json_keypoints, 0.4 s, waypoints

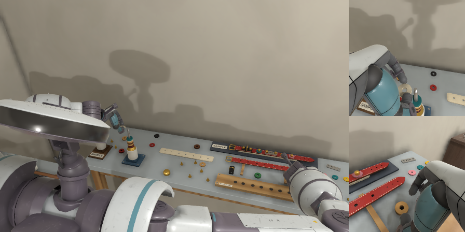R 761 -624 841, 38 21 -90, 50 -87 0, 29, tips 24 24 133, 24 92 135, 9 54 92. L 732 226 1041, 21 -37 -90, -86 -50 1, 13, tips 24 -34 134, 26 -79 136, 9 -55 79. Camera -344 -437 1934, 78 28 -57, 29 -95 -7
{"right": {"points": [716.3, -650.1, 949.0, 749.3, -603.3, 840.8, 773.5, -645.4, 840.9], "thumb": [24.5, 24.1, 133.2], "index": [24.4, 92.0, 135.2], "middle": [8.9, 54.2, 92.5]}, "left": {"points": [706.4, 270.5, 1149.4, 717.5, 217.6, 1041.0, 746.1, 234.3, 1040.8], "thumb": [24.4, -33.7, 133.8], "index": [26.4, -79.2, 135.7], "middle": [8.9, -55.4, 78.7]}}

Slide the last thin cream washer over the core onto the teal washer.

{"right": {"points": [716.3, -650.2, 948.9, 749.2, -603.3, 840.6, 773.6, -645.8, 840.7], "thumb": [24.1, 23.7, 133.2], "index": [24.7, 91.6, 135.3], "middle": [8.9, 54.3, 91.8]}, "left": {"points": [722.3, 251.7, 1144.2, 736.9, 201.2, 1035.9, 754.2, 211.2, 1035.4], "thumb": [25.1, -37.4, 131.8], "index": [27.2, -73.7, 133.4], "middle": [8.9, -54.6, 79.3]}}
